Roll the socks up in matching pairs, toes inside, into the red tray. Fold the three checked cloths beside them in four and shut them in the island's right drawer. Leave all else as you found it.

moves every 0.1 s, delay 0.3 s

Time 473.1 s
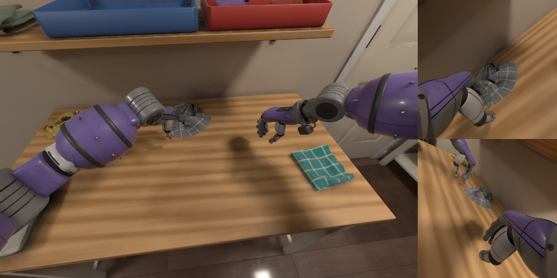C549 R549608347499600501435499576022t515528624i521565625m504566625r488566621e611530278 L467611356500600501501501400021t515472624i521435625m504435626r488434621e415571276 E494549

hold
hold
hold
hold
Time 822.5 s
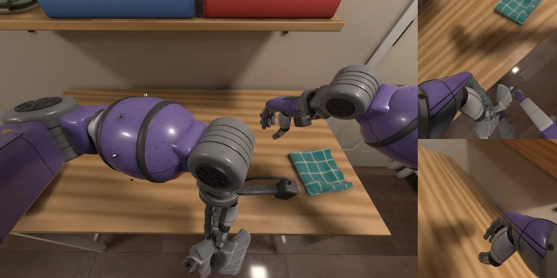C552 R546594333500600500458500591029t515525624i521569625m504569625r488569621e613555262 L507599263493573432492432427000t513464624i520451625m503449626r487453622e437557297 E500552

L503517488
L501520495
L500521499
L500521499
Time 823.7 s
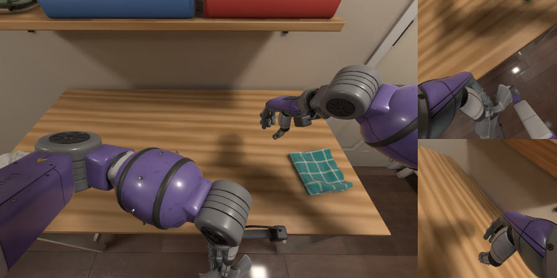C552 R546594333500600500458500591029t515525624i521569625m504569625r488569622e613555262 L510619254500573432499432427000t512464624i520451625m503449626r487453622e438569292 E500552

L500504512
L500505514e496494502
L500505514
L500506514
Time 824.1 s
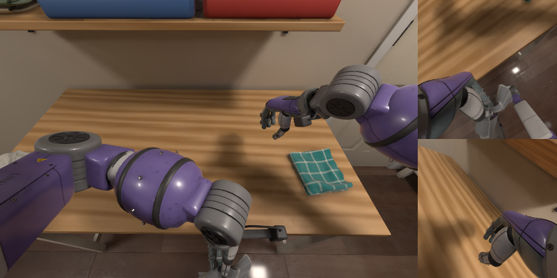C552 R546594333500600500458500591029t515525624i521569625m504569625r488569621e613555262 L510619255499573432499432427000t512464624i520451625m503449626r487453622e437569292 E500552

L500505514
L500503514
L501502515
L501502516
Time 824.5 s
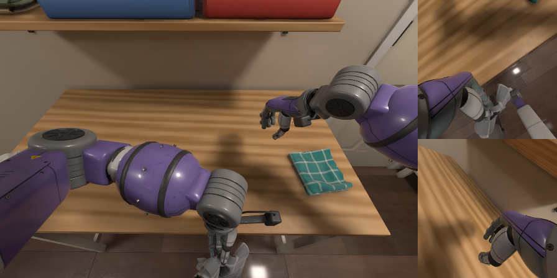C552 R546595333500600500458500591029t515525624i521569625m504569625r488569622e613555262 L510622261499573432499432427000t512464624i520451625m503449626r487453622e436567292 E500552

L500501516
L500501516
L500501516
L500501516
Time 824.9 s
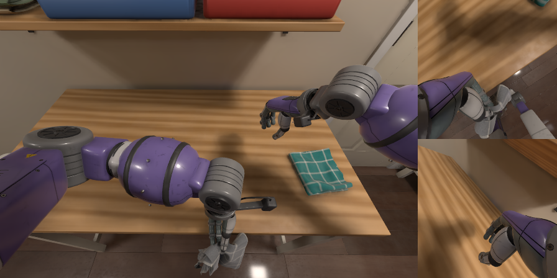C552 R546595333500600500458500591029t515525624i521569625m504569625r488569622e613555262 L510623268500573432499432427000t512464624i520451625m503449626r487453622e435566293 E500552

L500500516
L500500517
L500500516
L500500516
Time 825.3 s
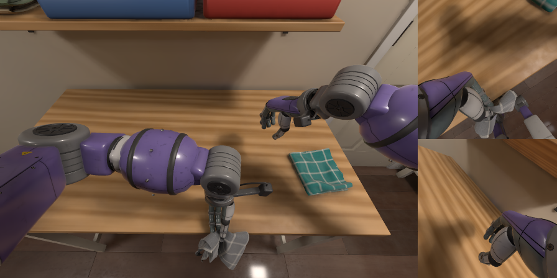C552 R546594333500600500458500591029t515525624i521569625m504569625r488569622e613555262 L510623274499573432499432427000t512464624i520451625m503449626r487453622e434565293 E500552

L500500516
L500500517e501494503
L500501516e502494504
L500501516
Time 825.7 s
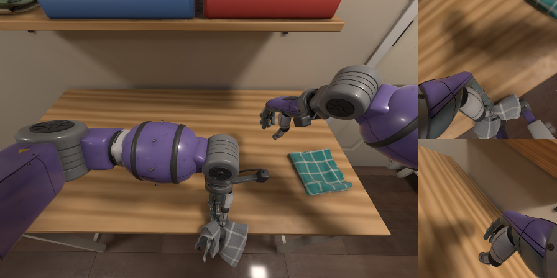C552 R546594333500600500458500591029t515525624i521569625m504569625r488569622e613555262 L510623281500573432499432427000t512464624i520451625m503449626r487453622e434563294 E500552

L500500516
L500499517
L500500517
L501500518
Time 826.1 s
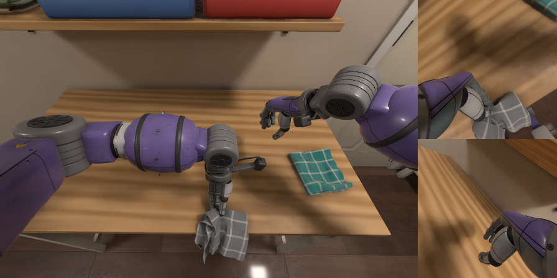C552 R546594333500600500458500591029t515525624i521569625m504569625r488569622e613555262 L510623288500573432499432427000t512464624i520451625m503449626r487453622e435561295 E500552

L501500518
L500500519
L499500518
L500500518
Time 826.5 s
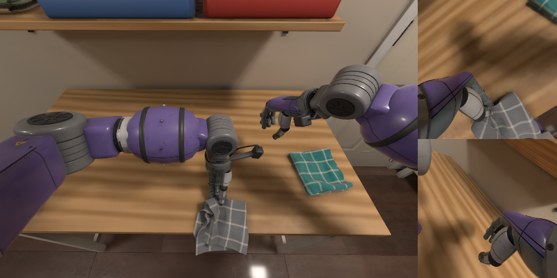C552 R546594333500600500458500591029t515525624i521569625m504569625r488569621e613555262 L510623295499573432499432427000t512464624i520451625m503449626r487453622e436560296 E500552

L500500517
L500500516
L500500515
L501500513501500500500
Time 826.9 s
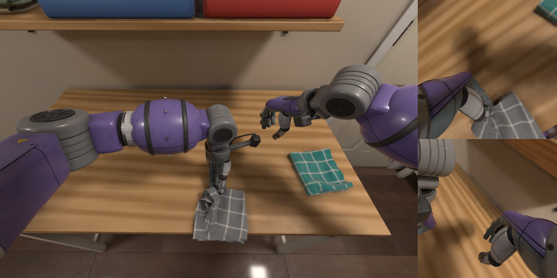C552 R546594333500600500458500591029t515525624i521569625m504569625r488569621e613555262 L510623303500573432499432427000t512464624i520451625m503449626r487453622e438559297 E500552

L500501513
L500501513
L500500513501499500500e505495502
L500500513e505494503
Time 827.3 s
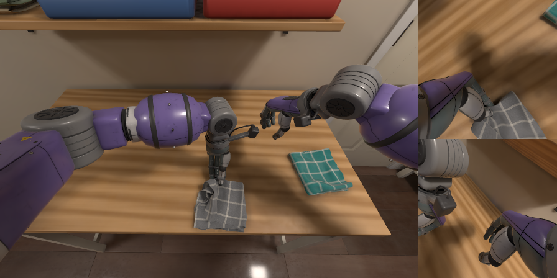C552 R546594333500600500458500591029t515525624i521569625m504569625r488569622e613555262 L510623309499574432499432426000t512464624i520451625m503449626r487453622e440559297 E500552

L500500513501500500500
L500501508
hold
L500500500
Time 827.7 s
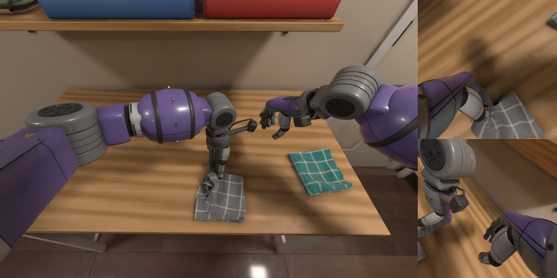C552 R546595333500600500458500591029t515525624i521569625m504569625r488569622e613555263 L510624314500574433500433426000t512464624i520451625m503449626r487453622e442557298 E500552

hold
R500500499500499500500t500498500i500502500m500502500r500502500
R497502492500494500500
R494505484500489500500
R492506479500486500500
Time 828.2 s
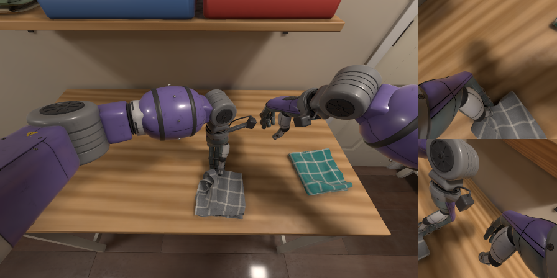C552 R546594333500600500458500591030t515524624i521569625m504569625r488570622e613555262 L510624316500574433500433426000t512464624i520451625m503449626r487453622e442557298 E500552

R492506479500486500500
R492506480500486500500
R493506480500485500500
R492506479499485500500
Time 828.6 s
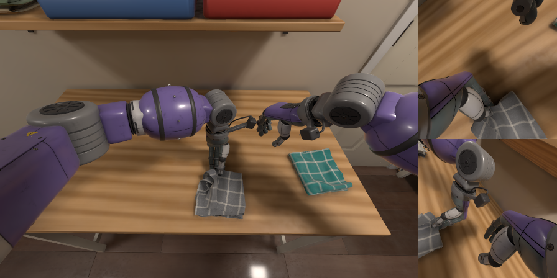C552 R543597325500600500442500582033t515523624i521571625m504571625r488571622e615554259 L510624316500574433500433426000t512464624i520451625m503449626r487453622e442557298 E500552

R492506480499486500500
R492506480500486500500
R492506480500486500500
R487507481500487500500
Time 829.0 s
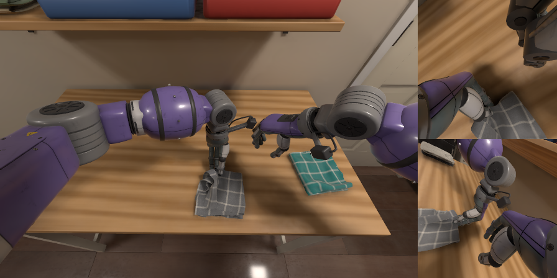C552 R539599317500600500426500568033t515523624i521571625m504571625r488571622e617554256 L510624316500574433500433426000t512464624i520451625m503449626r487453622e442557298 E500552

R482509484499487500500
R479509486499488500500
R479508486500488500500
R479508485500488500500
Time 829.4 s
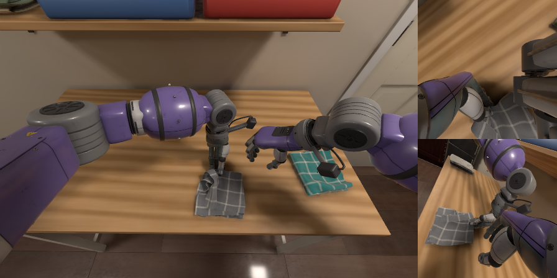C552 R534602309500600500415500552033t515523624i521571625m504571625r488571622e616555256 L510624316500574433500433426000t512464624i520451625m503449626r487453622e442557299 E500552

R479508485500488500500
R479509485500488501500
R479509485500488501500
R479508485500488500500
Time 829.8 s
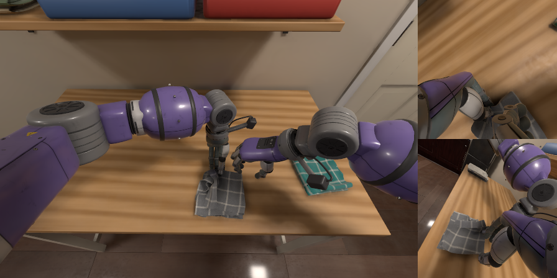C552 R525606303501600500407500536033t515523624i521571625m504571625r488571622e612560260 L510624316500574433500433426000t512464624i520451625m503449626r487453622e442557298 E500552

R479508486500488500500
R479508486500488500500e487508512
R479509486500489500500
R478510489500491500500
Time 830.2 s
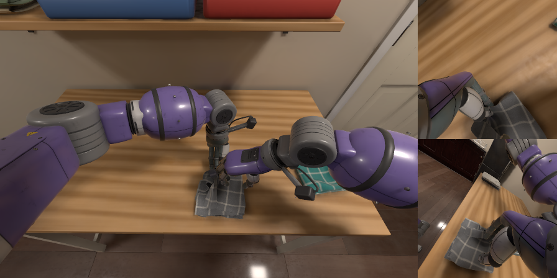C552 R516609297500600500402500520033t515523624i521571625m504571625r488571622e608565263 L510624316500574433500433426000t512464624i520451625m503449626r487453622e442557298 E500552

R477513492499493500500
R478513495500494500500
R479512495500494500500
R486508497
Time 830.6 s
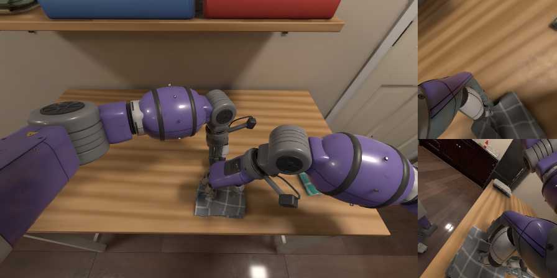C552 R507614292500600500400500506033t515523624i521571625m504571625r488571622e601570268 L510624316500574433500433426000t512464624i520451625m503449626r487453622e442557298 E500552

hold
R500500500
hold
hold
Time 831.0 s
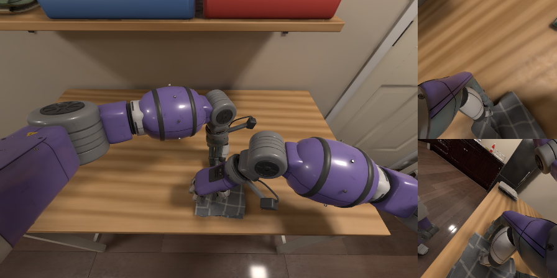C552 R501617291500600500400500501033t515523624i521571625m504571625r488571622e596573271 L510624316500574433500433426000t512464624i520451625m503449626r487453622e442557298 E500552

hold
R500505500
R501511500
R501513500
R500513500
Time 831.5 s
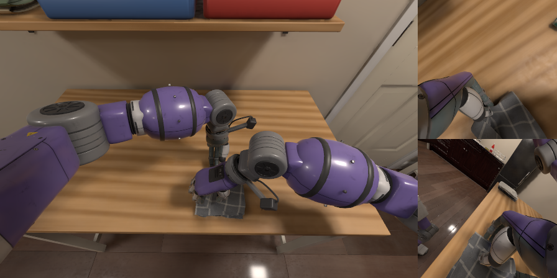C552 R501618291500600500400500501033t515523624i521571625m504571625r488571622e596573270 L510624316500574433500433426000t512464624i520451625m503449626r487453622e442557298 E500552

R499513500
R500512500
R500508500
hold
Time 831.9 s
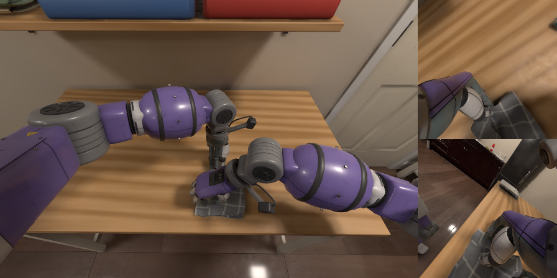C552 R502623291500600500400500501033t515523624i521571625m504571625r488571622e595575269 L510624316500574433500433426000t512464624i520451625m503449626r487453622e442557298 E500552

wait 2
Rt500505500i500495500m500495500r500495500
hold
Rt500505500i500495500m500495500r500495500
Rt500504500i500495500m500495500r500495500
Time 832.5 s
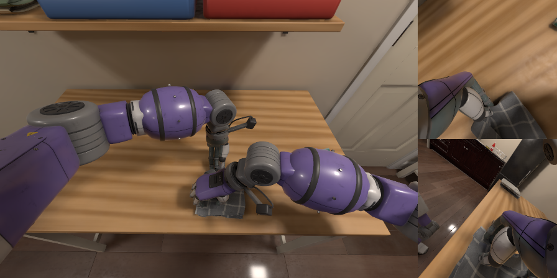C552 R502625291500600500400500501033t515523624i521571625m504571625r488571622e595576268 L510624316500574433500433426000t512464624i520451625m503449626r487453622e442557298 E500552

Rt500504500i500495500m500495500r500495500
Rt500504500i500495500m500495500r500495500
Rt500504500i500494500m500495500r500495500
Rt500504500i500494500m500495500r500495500
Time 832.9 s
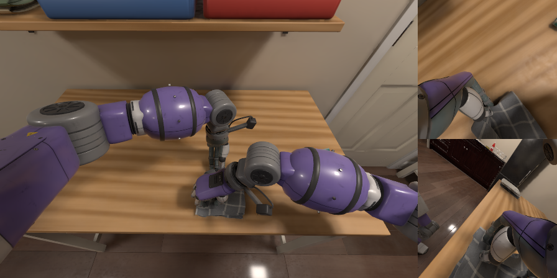C552 R502625291500600500400500501019t515529624i521564626m504563625r488564622e595576268 L510624316500574433500433426000t512464624i520451625m503449626r487453622e442557298 E500552

Rt500504500i500494500m500495500r500495500
Rt500505500i500494500m500495500r500495500
Rt500505500i500494500m500495500r500495500
Rt500505500i500493499m500494500r500495500
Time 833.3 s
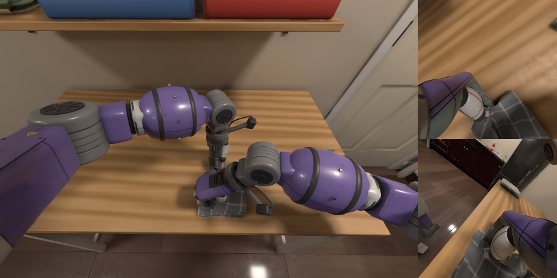C552 R502625291500600500400500501008t515534624i521557626m504557625r488557622e595576268 L510624316500574433500433426000t512464624i520451625m503449626r487453622e442557298 E500552

Rt500507499i500493498m500494499r500495500
Rt500507499m501494499r500495500
Rt501515495i499491496m501495497
Rt502526490i498485494m501493496
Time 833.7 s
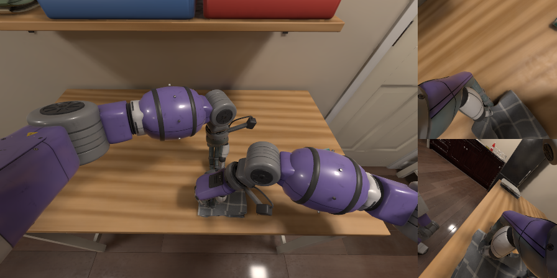C552 R501625291500600500400500501001t515536625i522552626m503552626r488551622e595576268 L510624316500574433500433426000t512464624i520451625m503449626r487453622e442557298 E500552

Rt503534485i497480491m501490495
Rt503533485m501490495
hold
hold
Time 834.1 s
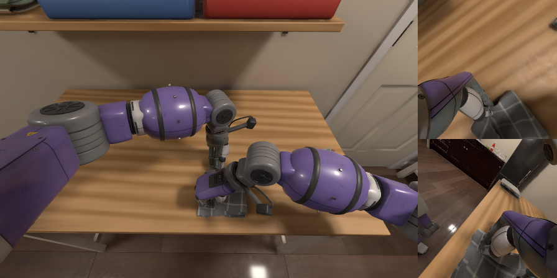C552 R502625291500600500400500501000t515538625i525549625m504551626r488547622e595576268 L510624316500574433500433426000t512464624i520451625m503449626r487453622e442557298 E500552

Ri497480491
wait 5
L500499499t505473489i499515494m502507496r500498500
L500498498t504488496i501498500m501496499r499489501
L500497499501500500500t502507499i500485501m501486499r499480500
L500497502502500500500t501515500i499480500m500481500r500480500
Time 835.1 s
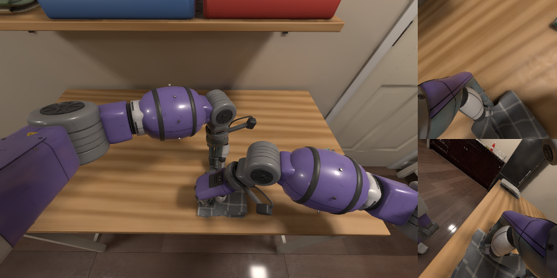C552 R501625291500600500400500501000t514539625i522550626m505550626r488547622e595576269 L510624316500574433500433426000t512464624i520451625m503449626r487453622e442557298 E500552

L500498505503500500500t501518501i499481499m500485500r501487499
L500498508504500500500t500510501i499490499m500493500
L499497511506500500500t500503501i500497500
L498495513507500500500
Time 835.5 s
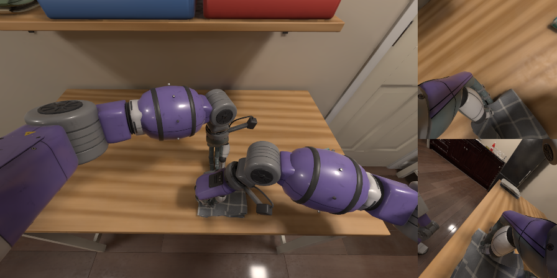C552 R501625291500600500400500501000t514539625i522550626m505550626r488547622e595576269 L510623316500576435499435424024t515472624i522435626m504433626r487432622e442556299 E500552

L495492512508500500500t500499500i500501500
L491488512509500500500
L484481509510500500500
L481477507511500500500
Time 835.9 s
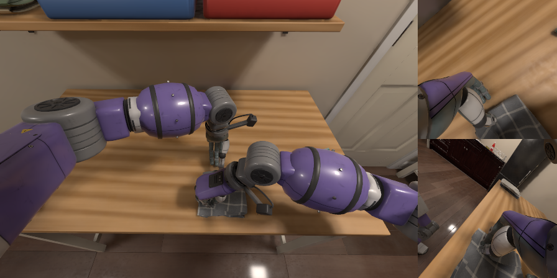C552 R501625291500600500400500501000t514539625i522550626m505550626r488547622e595576269 L510621321500581441499441419034t515478625i521428625m504429625r487429621e440555299 E500552

L486483504
L495494501502500500500
hold
hold
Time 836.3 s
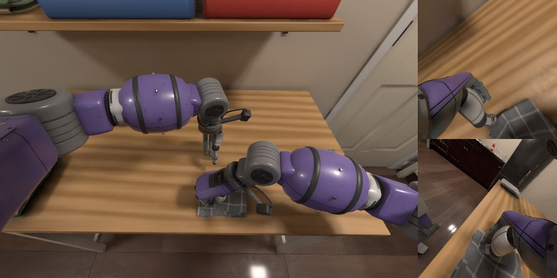C552 R501625291500600500400500501000t514539625i522550626m505550626r488547622e595576269 L503614325500589454499454411033t515477625i521429625m504429625r487429621e432550299 E500552

hold
R500499500 L491493502504504499500
R501497500 L483485505507509499500
R501496500 L479480506509511499500
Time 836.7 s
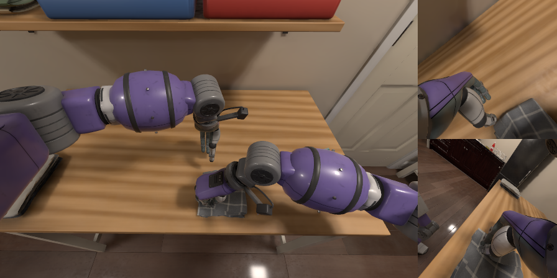C552 R501625291500600500400500501000t514539625i522550626m505550626r488547622e595576269 L503613325500589454499454411033t515477625i521429625m504429625r487429621e432550299 E500552

R501495500 L480480505509511499500
R501495501 L480480506509511498500e473485492
R500494501 L479480506508511498500
R500494501 L479481505508510498500
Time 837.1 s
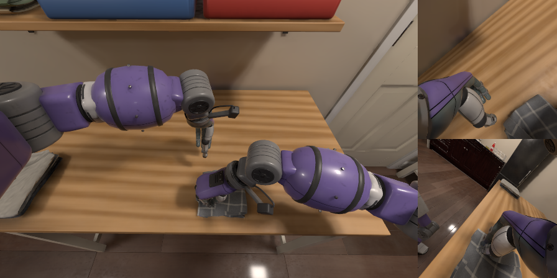C552 R502624291500600500400500501000t513539625i522550625m505550626r488547622e596575269 L496607327496593464488464408033t515477625i521429625m504429625r487429621e422546296 E500552

R501493502 L480481505509510498500
R504487505500502500500 L481482503509510498500
R506480509500505500500 L484483501508509497500
R507476512500506500500 L485484499507509496500
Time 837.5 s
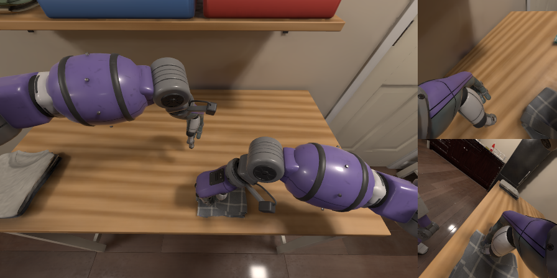C552 R502621291500600500400500501000t513539625i522550625m505550626r488547622e596574269 L487599330494597477473476407033t515477625i521429625m504429625r487429621e411540291 E500552

R507475513500506500500 L486484499507509495500
R507475512500506500500 L486484499507508495500
R507475513500506500500 L485484499508508496500
R507476512500506500500 L485484499508508496500
